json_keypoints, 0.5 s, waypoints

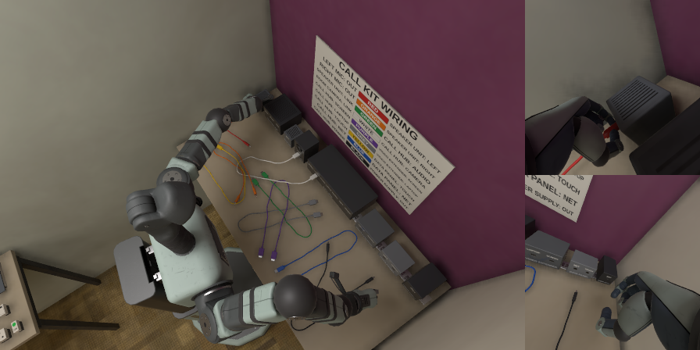R 483 -297 208, 8 20 -98, 94 -34 1, 11, tips 14 23 90, 15 56 91, 6 37 62, -8 34 55. L 492 662 37, 26 5 -97, 19 -98 -1, 0, tips 11 -30 89, 15 -48 92, 5 -38 52, -9 -36 47. Base. Camera 237 -323 1411, 9 41 -91, 91 -39 -9
{"right": {"points": [473.4, -320.7, 325.0, 468.4, -291.3, 207.7, 497.6, -301.7, 208.0], "thumb": [14.3, 22.8, 90.1], "index": [14.7, 55.8, 91.4], "middle": [5.5, 36.9, 61.8], "ring": [-8.2, 33.8, 55.1]}, "left": {"points": [461.7, 655.6, 152.7, 494.3, 652.1, 36.8, 490.5, 672.0, 36.9], "thumb": [11.1, -30.0, 89.1], "index": [15.3, -47.8, 91.7], "middle": [5.2, -38.0, 52.3], "ring": [-8.8, -36.3, 46.6]}, "base": [0.0, 0.0, 0.000]}

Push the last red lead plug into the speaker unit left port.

{"right": {"points": [474.7, -322.2, 324.3, 469.1, -292.0, 207.2, 498.9, -302.3, 207.4], "thumb": [14.3, 23.0, 90.1], "index": [14.7, 55.8, 91.5], "middle": [5.5, 36.1, 61.1], "ring": [-8.3, 33.8, 55.2]}, "left": {"points": [467.7, 654.1, 155.5, 497.2, 647.8, 38.9, 493.3, 669.4, 38.8], "thumb": [11.0, -28.9, 89.2], "index": [15.3, -48.9, 91.8], "middle": [5.2, -37.2, 53.0], "ring": [-8.8, -35.9, 47.0]}, "base": [0.2, 0.0, -0.001]}
